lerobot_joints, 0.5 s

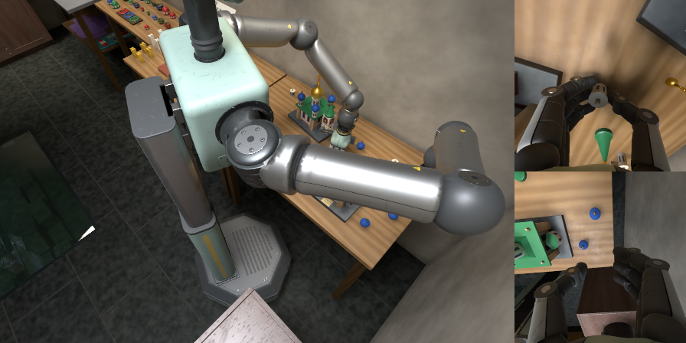R joints 105 49 -125 100 -65 5 -152, 524 -322 1032, 0 0 -100, 36 -93 0, 39, tips 0 -29 145, 23 27 147, 0 28 147, -23 28 146. L joints 78 5 -126 69 -52 1 15, 532 55 836, 0 1 -100, 79 61 1, 20, tips 0 17 144, 23 -14 145, 0 -20 147, -23 -13 145. Torso joints 894. Base. Camera -33 -574 1865, 16 54 -82, 93 -36 -5
{"right_j1.pos": 105.2, "right_j2.pos": 49.2, "right_j3.pos": -124.7, "right_j4.pos": 100.2, "right_j5.pos": -65.2, "right_j6.pos": 5.5, "right_j7.pos": -152.1, "right_grip.pos": 31, "right_thumb_x.pos": 0.0, "right_thumb_y.pos": -29.0, "right_thumb_z.pos": 145.0, "right_index_x.pos": 23.0, "right_index_y.pos": 27.5, "right_index_z.pos": 146.6, "right_middle_x.pos": 0.0, "right_middle_y.pos": 27.6, "right_middle_z.pos": 146.6, "right_ring_x.pos": -23.0, "right_ring_y.pos": 27.5, "right_ring_z.pos": 146.4, "left_j1.pos": 78.5, "left_j2.pos": 5.2, "left_j3.pos": -125.7, "left_j4.pos": 68.6, "left_j5.pos": -52.1, "left_j6.pos": 1.0, "left_j7.pos": 15.0, "left_grip.pos": 16, "left_thumb_x.pos": 0.0, "left_thumb_y.pos": 17.4, "left_thumb_z.pos": 144.2, "left_index_x.pos": 23.0, "left_index_y.pos": -13.7, "left_index_z.pos": 145.0, "left_middle_x.pos": 0.0, "left_middle_y.pos": -20.5, "left_middle_z.pos": 147.1, "left_ring_x.pos": -23.0, "left_ring_y.pos": -13.2, "left_ring_z.pos": 144.9, "t1.pos": 894.4, "forward.pos": 0.0, "left.pos": 0.0, "turn_left.pos": 0.0}

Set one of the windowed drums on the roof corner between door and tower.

{"right_j1.pos": 105.4, "right_j2.pos": 49.3, "right_j3.pos": -124.7, "right_j4.pos": 100.3, "right_j5.pos": -65.3, "right_j6.pos": 5.6, "right_j7.pos": -152.1, "right_grip.pos": 31, "right_thumb_x.pos": 0.0, "right_thumb_y.pos": -29.5, "right_thumb_z.pos": 144.9, "right_index_x.pos": 23.0, "right_index_y.pos": 27.2, "right_index_z.pos": 146.5, "right_middle_x.pos": 0.0, "right_middle_y.pos": 27.7, "right_middle_z.pos": 146.6, "right_ring_x.pos": -23.0, "right_ring_y.pos": 27.7, "right_ring_z.pos": 146.4, "left_j1.pos": 89.1, "left_j2.pos": 7.0, "left_j3.pos": -121.6, "left_j4.pos": 86.8, "left_j5.pos": -58.7, "left_j6.pos": 0.0, "left_j7.pos": 22.6, "left_grip.pos": 4, "left_thumb_x.pos": 0.0, "left_thumb_y.pos": 11.6, "left_thumb_z.pos": 142.4, "left_index_x.pos": 23.0, "left_index_y.pos": -12.9, "left_index_z.pos": 145.1, "left_middle_x.pos": 0.0, "left_middle_y.pos": -10.5, "left_middle_z.pos": 144.0, "left_ring_x.pos": -23.0, "left_ring_y.pos": -13.1, "left_ring_z.pos": 144.8, "t1.pos": 893.0, "forward.pos": -0.1, "left.pos": 0.2, "turn_left.pos": 0.0}
